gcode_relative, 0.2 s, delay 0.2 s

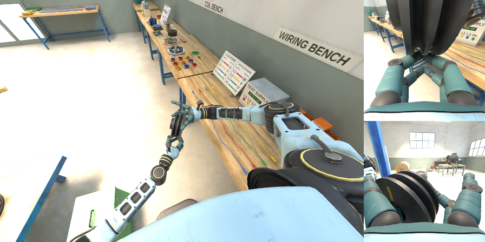R 504 -146 1135, 14 97 17, 99 -15 0, 112, tips 19 -94 114, 19 80 125, -19 16 129, -19 -27 130. L 448 -139 1017, 73 -67 -14, -68 -73 1, 0, tips 18 3 129, 19 -7 130, -19 -5 130, -19 5 130. Base. Head -22 52. Camera 130 -32 1595, 57 -23 -79, -38 -93 0

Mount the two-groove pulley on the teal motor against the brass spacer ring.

T2 G91 G1 X0.0 Y0.0 Z0.0 A0.0 B0.0 C0.0 S0.1
M100 (base) 41.7 -1.0 0.0
